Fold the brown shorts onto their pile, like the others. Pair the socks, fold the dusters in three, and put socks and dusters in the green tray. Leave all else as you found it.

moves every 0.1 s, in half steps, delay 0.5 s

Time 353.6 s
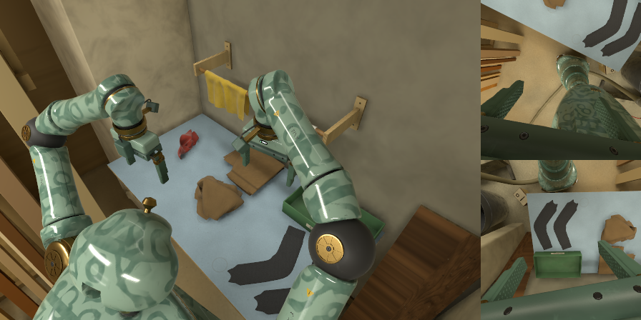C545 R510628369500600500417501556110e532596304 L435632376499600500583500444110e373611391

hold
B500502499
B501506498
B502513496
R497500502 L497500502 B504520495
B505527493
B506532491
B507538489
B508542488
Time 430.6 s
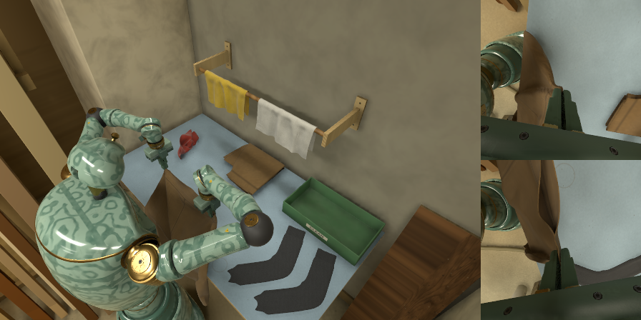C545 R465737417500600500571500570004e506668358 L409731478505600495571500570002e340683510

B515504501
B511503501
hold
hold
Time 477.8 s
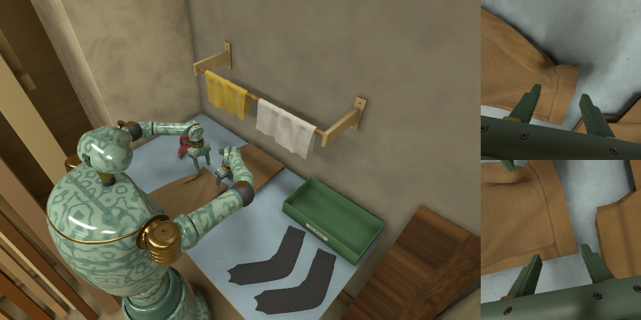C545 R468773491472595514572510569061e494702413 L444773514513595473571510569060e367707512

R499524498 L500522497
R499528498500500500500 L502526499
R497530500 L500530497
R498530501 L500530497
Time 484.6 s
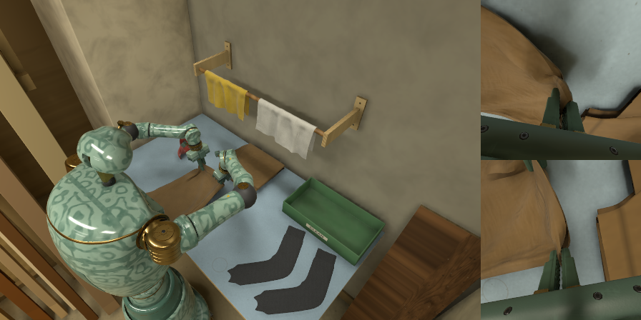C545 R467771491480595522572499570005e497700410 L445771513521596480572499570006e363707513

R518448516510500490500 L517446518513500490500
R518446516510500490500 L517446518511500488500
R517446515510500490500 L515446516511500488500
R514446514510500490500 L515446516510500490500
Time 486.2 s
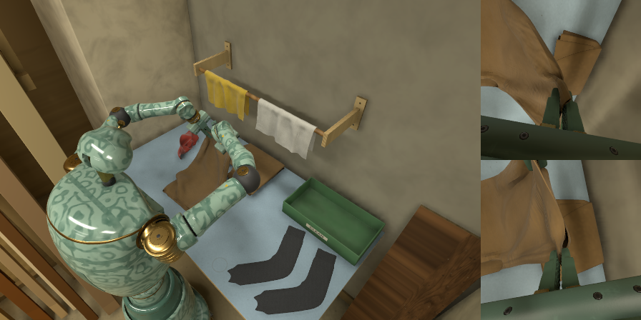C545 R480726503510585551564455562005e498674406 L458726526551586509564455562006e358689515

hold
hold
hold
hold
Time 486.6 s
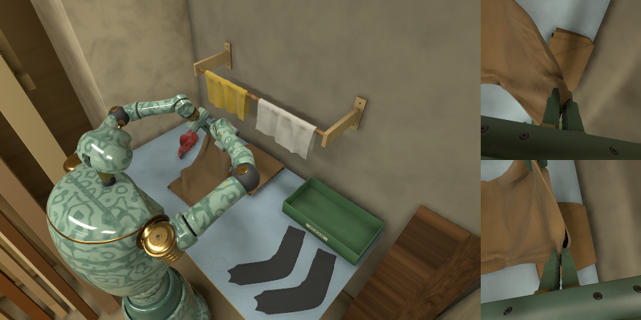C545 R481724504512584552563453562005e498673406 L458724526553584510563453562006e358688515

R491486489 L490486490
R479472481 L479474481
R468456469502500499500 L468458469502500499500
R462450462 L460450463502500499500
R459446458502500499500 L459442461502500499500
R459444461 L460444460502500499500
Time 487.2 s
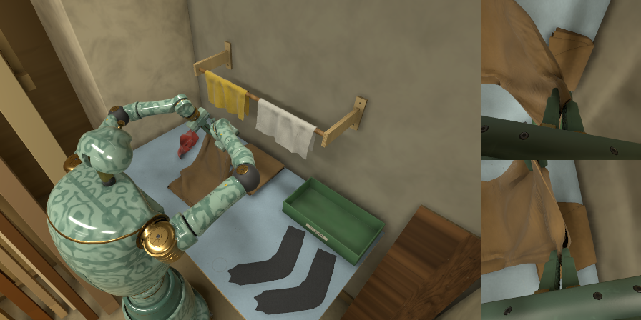C545 R481724504511584552563453562005e498673406 L458724526553584510563453562006e358688515

R460444463500500497500 L460444460
R460444463 L459442461
R459442461502500499500 L460440460502500499500
R460442463 L462442462
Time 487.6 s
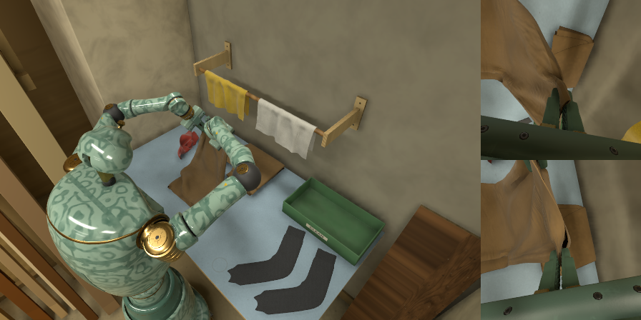C545 R474715497512584553563452561005e499666401 L452715520553584511563452561006e350683516

R460440463502500499500 L463442463502500499500
R461440464503500498500 L463442463502500499500
R463440466502500496500 L463440463503500498500
R464440465502500496500 L464438465503500495500
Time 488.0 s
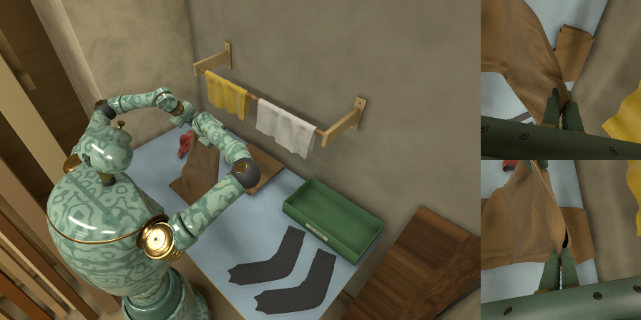C545 R467705490513583554562451561005e498659398 L444705513554583512562451561006e345678515

R464438465505500496500 L464438465503500495500
R464440465505500496500 L464438465505500496500
R465438466503500495500 L465438466505500496500
R467440468503500495500 L468438467505500496500
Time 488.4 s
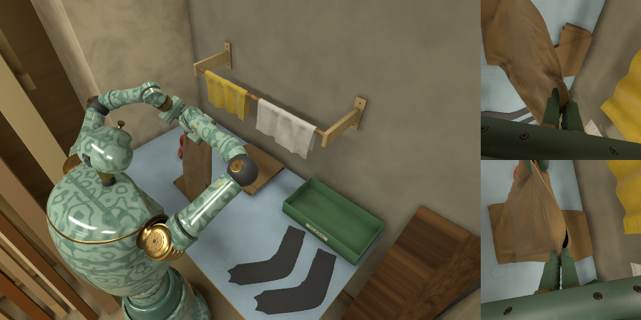C545 R458693482514582555562449560005e496651394 L436693505555582513562449560006e340672514

R472450474505500496500 L473450473503500498500
R479464481 L481462479503500498500
R490480490 L491480492
hold
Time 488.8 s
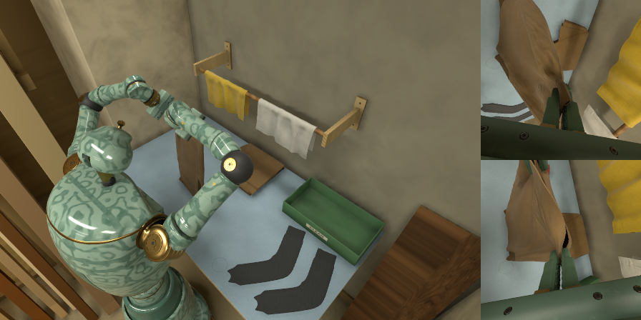C545 R451680475516580557560446559005e492643390 L429680497558580516560446559006e335667512

L500498500
hold
hold
hold
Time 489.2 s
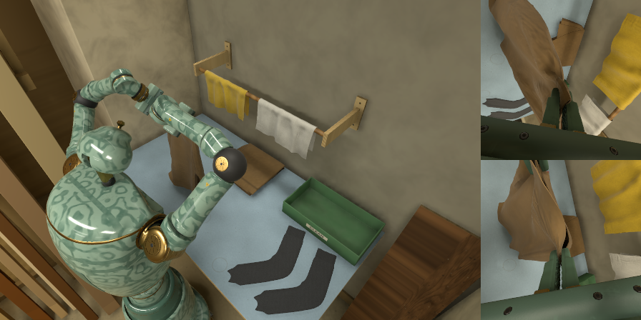C545 R445670469518578559559443557005e487637386 L423670492559579518559443557006e333661509

hold
hold
hold
hold
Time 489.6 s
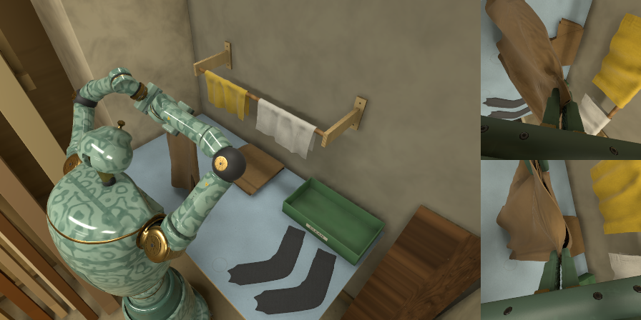C545 R445669469518579559559443558005e487637386 L423669492559579518559443557006e333661509

hold
hold
hold
hold
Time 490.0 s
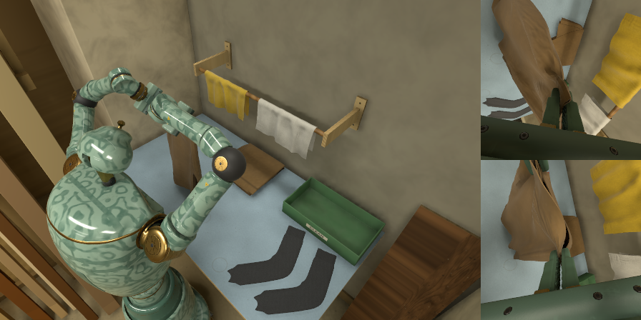C545 R445669469518579559559443557005e487637386 L423669492559578518559443557006e333661509

hold
hold
hold
hold
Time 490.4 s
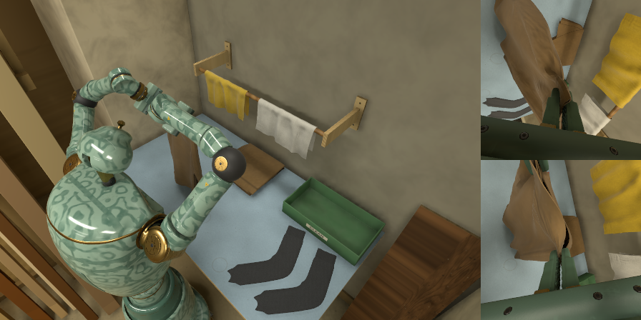C545 R445669469518578559559443557005e487637386 L423669492559578518559443557006e333661509

hold
R499498498500500497500
hold
hold
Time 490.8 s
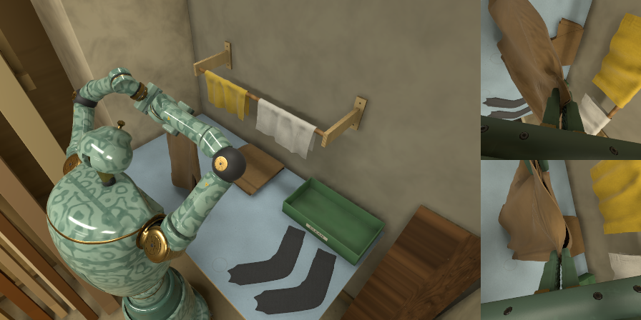C545 R445669469518578559559443557005e487637386 L423669492559578518559443557006e333661509

hold
hold
hold
hold
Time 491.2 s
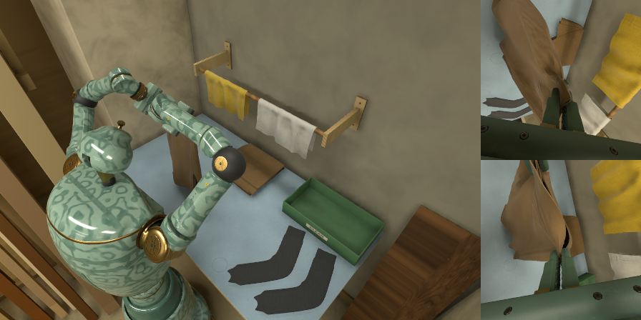C545 R445669469519578559558443557005e487636386 L423669492559578518559443557006e333661509

hold
hold
hold
hold
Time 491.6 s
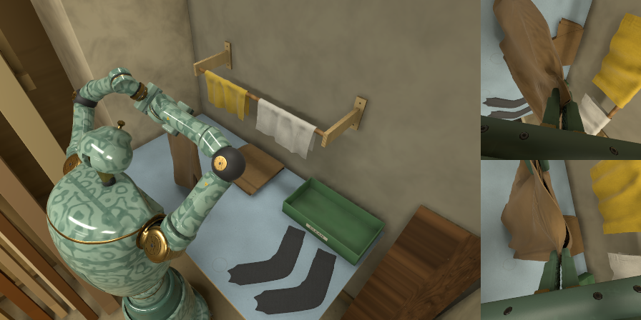C545 R445669469519578559558442558005e487636386 L423669492559578518559443557006e333661509

hold
hold
hold
R503500488498500501500 L501500489500500500500
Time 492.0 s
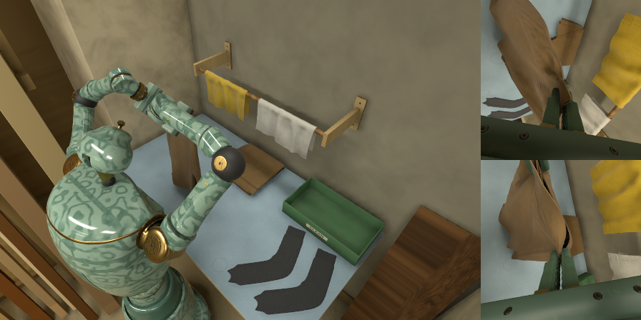C545 R445669469519578559558442558005e487636386 L423669492559578518559443557006e333661509

R507502477498500504500 L505500478497500502500
R510502464497500505500 L508502465495500504500
R511504456494500505500 L512502457494500505500
R511504453494500505500 L512502454495500507500
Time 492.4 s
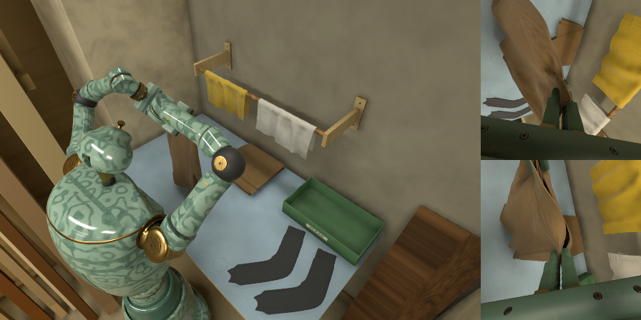C545 R445669469519578559558442558005e487636386 L423669492559578518559443557006e333661509

R512504454494502505500 L511502456495502507500
R514504453492502506500 L511504456494502505500
R512504454493500508500 L511504456494500505500
R512504454495500507500 L511504456495500507500
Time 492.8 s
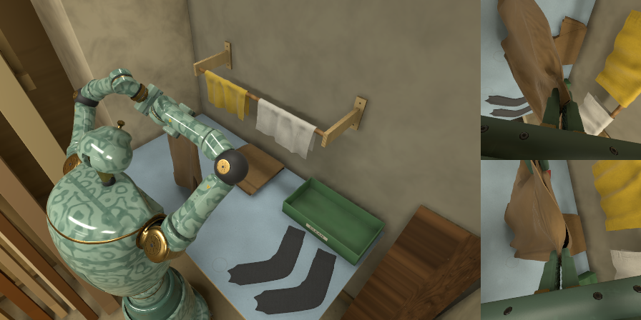C545 R446669465517580558560445558005e489637383 L424669488558580516559445559006e335660509

R514504453494500505500 L512504454495500507500
R513504452492500506500 L512502454494500505500
R511504453492500506500 L511502456494500505500
R511504456494500505500 L511502456492500506500
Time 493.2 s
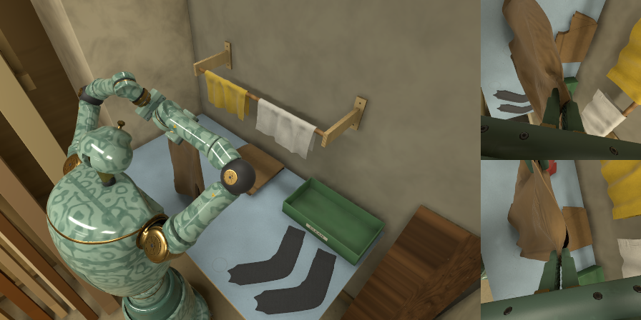C545 R449670455514583554562450560005e493639376 L426670478555583512562450560006e342656508

R511504456494500505500 L510502458495500507500
R510502461494500505500 L508502465497500505500
R507502474495500504500 L504502473495500504500
R503500488 L502500486
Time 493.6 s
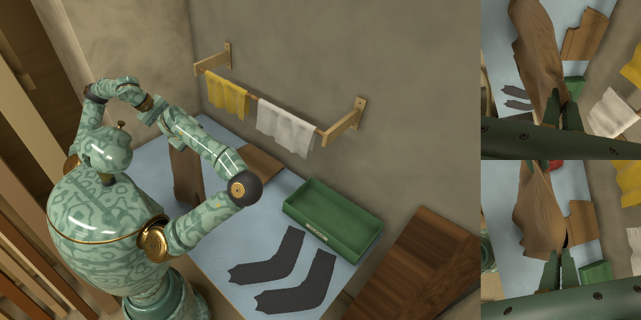C545 R452672444509586550564457563005e499643367 L430672468550586508564456563006e351653506

hold
R499498498
hold
hold
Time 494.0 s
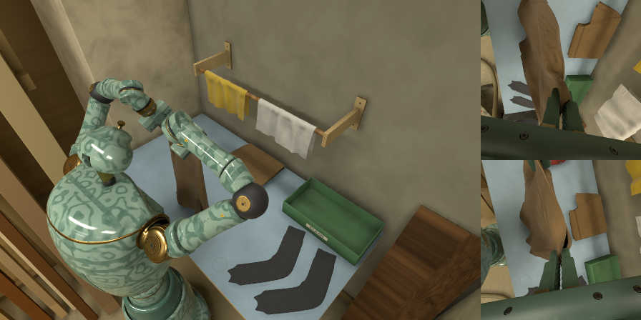C545 R455672436506588547566461564005e501645362 L432672460547588506566461564006e357651504

hold
hold
hold
R502510503 L502510503
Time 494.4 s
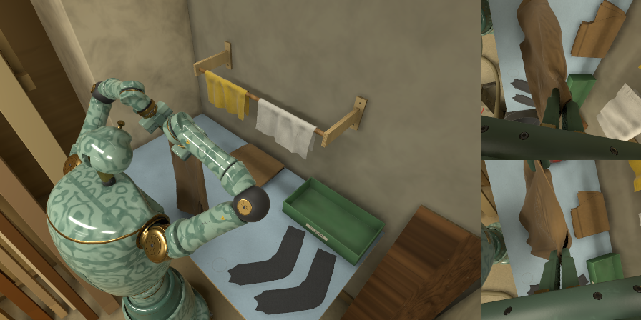C545 R455673435505589546566462565005e501646360 L432673459546589504566462565006e358651504

R508524507 L506524508
R514538512 L513538513
R518546516498502501500 L517544518
R521548519 L519546521
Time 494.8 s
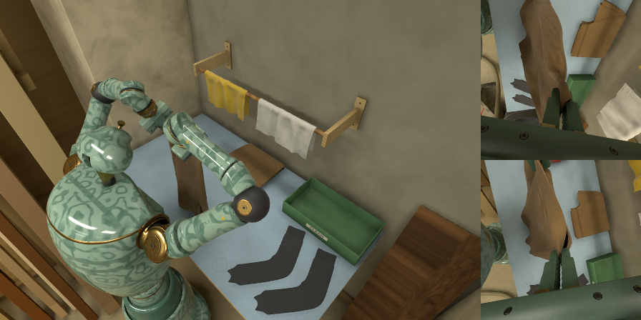C545 R455673435505588546566462565005e501646360 L432673459546589504566462565006e358651504

R522546521500500500500 L519546521
R523544520 L522544521
R525542521 L523542523502500499500
R526540523502500499500 L524538524
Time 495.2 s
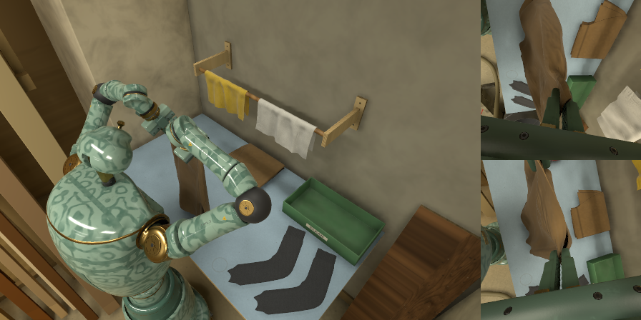C545 R457677437505588546566462565005e503648361 L434678460546589504566462565006e359654505

R528538526 L527538527
R531536526500502497500e507514505 L528536529502500499500
R532534528 L529534530
R531534529500500497500 L529534530
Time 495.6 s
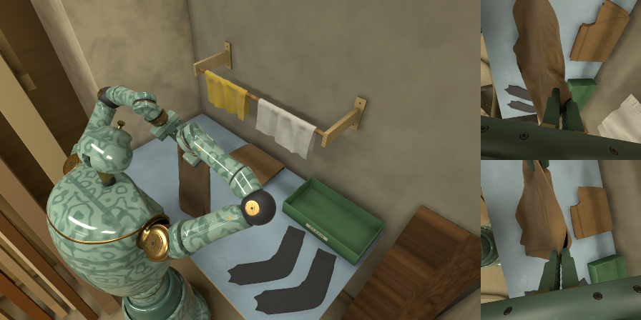C545 R461687441505589546566463565005e506654363 L438688465546589504566463565006e360660508

R531534529 L529534530504500499500
R534534529502500499500 L531534532
R534534529503500498500 L531532532502498499500
R534534529 L532532531
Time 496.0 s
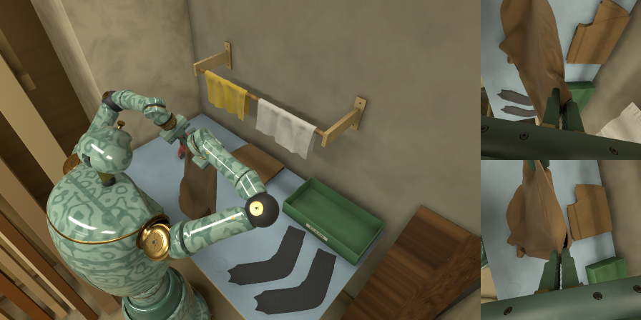C545 R467696447506588546566462565005e508658364 L444696471547588504566462564006e362665510

R532532528 L529534530502500499500
R532534528 L529534530
R531534529 L529534530
R531534529 L529534530
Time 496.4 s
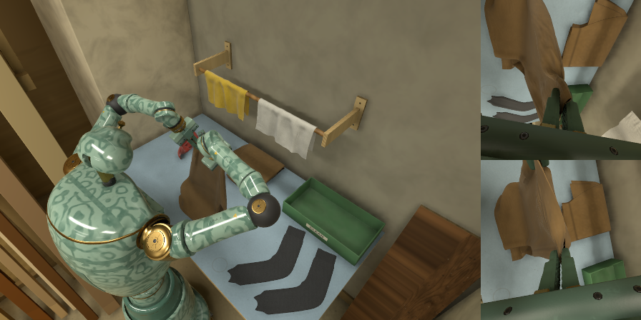C545 R474704453506588547566461565005e510663367 L451704477547588506566460564006e364670511

R532534528 L529534530
R532536528 L529534530
R532534528 L529534530
R531534526 L529534530
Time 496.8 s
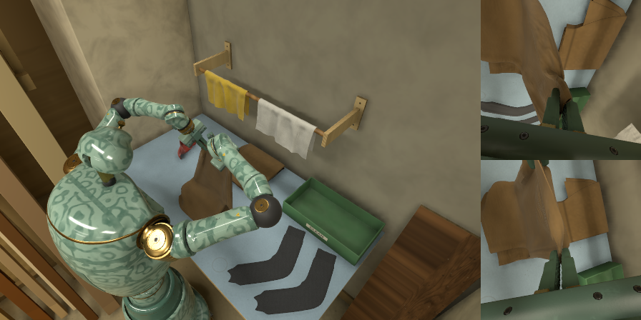C545 R481711460507588548565460564005e511667369 L458711484548588506566460564006e367675512

R530534528 L528534529
R531534529500502497500 L528534529
R531532526 L527532530
R525526521 L523526525
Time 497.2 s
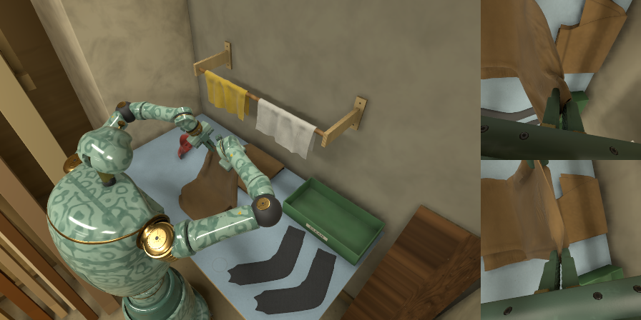C545 R488719467507587548565460564005e512672373 L464719490548588506566460564006e370680511

R518518513 L517518518
R511508507 L507508509
hold
hold
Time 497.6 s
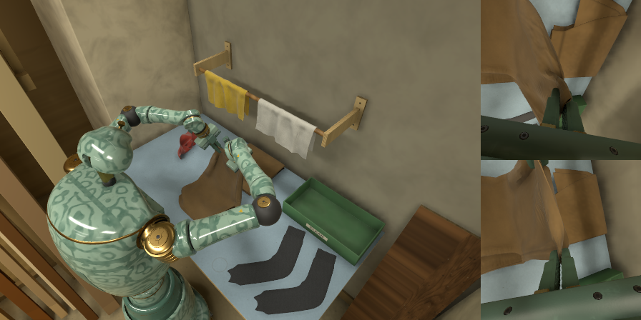C545 R495728474507587548565459564005e512678378 L472728497548587506566460564006e375686510

hold
hold
hold
hold
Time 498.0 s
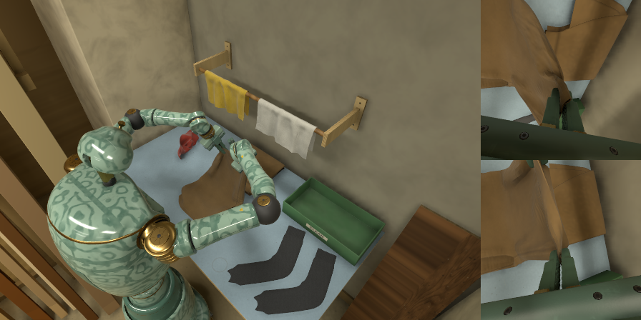C545 R498732477507587548565459564005e512679380 L475732500548587506566460564006e377688510

hold
R504504502 L502502506502498499500
R511512507500500497500 L506510511503498498500
R516522513502500496500 L512520516505500496500
R519526518503500495500 L516526520505500496500
R521528517503502495500 L517528522505498496500
R521530517503502495500 L519528521505498496500
R521530517503500495500 L518530519505500496500
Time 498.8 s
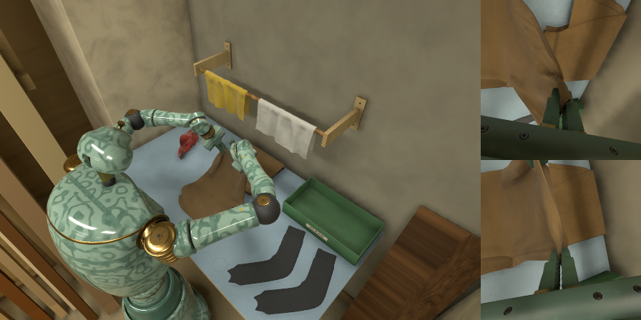C545 R499733477508587549565459564005e512680380 L476733501549587506565459564006e377689510

R521530517503500495500 L516530520506500495500
R521530517506502495500 L516530520506500495500
R521530517505502493500 L516530520506498495500
R521530514503502495500 L517530518505498496500
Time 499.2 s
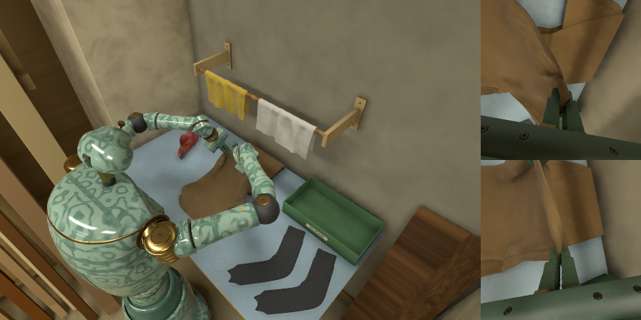C545 R503740482510585551564455563005e512684383 L480740506552585509564455562006e379694509

R520530515503500495500e496514511 L516530520505498496500
R520532515503500495500e496516511 L516530520505500496500
R521530517503502495500e494518512 L515530519506500495500
R520532515503502495500e494522512 L515532519506498495500
